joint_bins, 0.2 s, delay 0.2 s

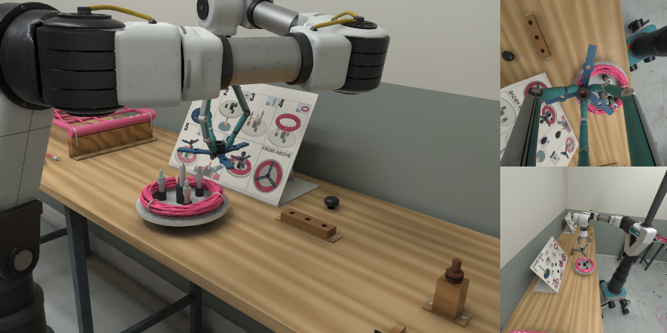R joints 91 42 -81 103 -89 99 123, 482 -114 185, 0 0 -100, -48 88 0, 24, tips 0 -19 199, 16 9 200, -16 10 199. Torso joints 339. Camera -394 -666 522, 83 44 -35, 48 -88 2

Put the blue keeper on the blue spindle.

127 121 125 128 128 125 136 13 128 128 128 128 128 128 128 128 128 129
